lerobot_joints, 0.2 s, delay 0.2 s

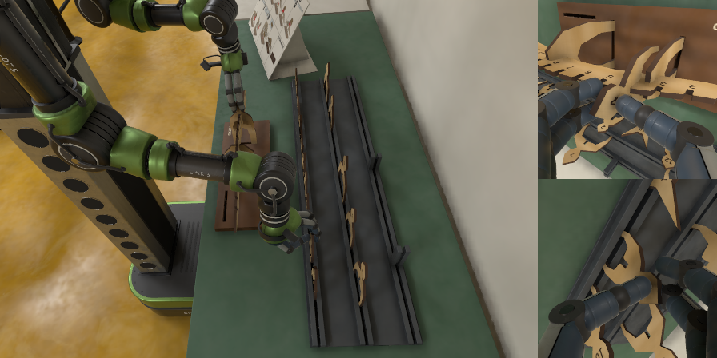R joints 9 -3 88 -19 -86 -41, 486 -297 79, 47 9 -88, 68 60 42, 0, tips 0 10 135, 12 32 147, -12 21 150. L joints -20 -23 120 -9 -96 -70, 323 83 173, 8 -53 -84, 3 85 -53, 11, tips 0 -1 140, 12 -29 147, -12 -29 147. Torso joints 817. Base. Camera 451 -653 810, -6 59 -80, 100 0 -7
{"right_j1.pos": 8.9, "right_j2.pos": -3.4, "right_j3.pos": 87.6, "right_j4.pos": -18.9, "right_j5.pos": -86.0, "right_j6.pos": -41.2, "right_grip.pos": 0, "right_thumb_x.pos": 0.0, "right_thumb_y.pos": 10.4, "right_thumb_z.pos": 134.8, "right_index_x.pos": 11.5, "right_index_y.pos": 32.4, "right_index_z.pos": 146.7, "right_middle_x.pos": -11.5, "right_middle_y.pos": 21.3, "right_middle_z.pos": 150.1, "left_j1.pos": -19.7, "left_j2.pos": -22.5, "left_j3.pos": 119.8, "left_j4.pos": -9.2, "left_j5.pos": -95.6, "left_j6.pos": -70.0, "left_grip.pos": 9, "left_thumb_x.pos": 0.0, "left_thumb_y.pos": -1.1, "left_thumb_z.pos": 140.3, "left_index_x.pos": 11.5, "left_index_y.pos": -29.3, "left_index_z.pos": 146.7, "left_middle_x.pos": -11.5, "left_middle_y.pos": -29.2, "left_middle_z.pos": 146.6, "t1.pos": 816.8, "forward.pos": 0.0, "left.pos": 0.0, "turn_left.pos": 0.0}

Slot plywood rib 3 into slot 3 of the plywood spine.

{"right_j1.pos": 8.7, "right_j2.pos": -4.9, "right_j3.pos": 95.6, "right_j4.pos": -18.7, "right_j5.pos": -92.2, "right_j6.pos": -42.9, "right_grip.pos": 0, "right_thumb_x.pos": 0.0, "right_thumb_y.pos": 14.2, "right_thumb_z.pos": 132.5, "right_index_x.pos": 11.5, "right_index_y.pos": 32.7, "right_index_z.pos": 146.9, "right_middle_x.pos": -11.5, "right_middle_y.pos": 10.1, "right_middle_z.pos": 147.1, "left_j1.pos": -19.0, "left_j2.pos": -22.1, "left_j3.pos": 126.3, "left_j4.pos": -9.3, "left_j5.pos": -102.4, "left_j6.pos": -71.6, "left_grip.pos": 9, "left_thumb_x.pos": 0.0, "left_thumb_y.pos": -1.2, "left_thumb_z.pos": 140.3, "left_index_x.pos": 11.5, "left_index_y.pos": -29.2, "left_index_z.pos": 147.0, "left_middle_x.pos": -11.5, "left_middle_y.pos": -29.6, "left_middle_z.pos": 147.0, "t1.pos": 816.8, "forward.pos": 0.1, "left.pos": -0.1, "turn_left.pos": 0.0}
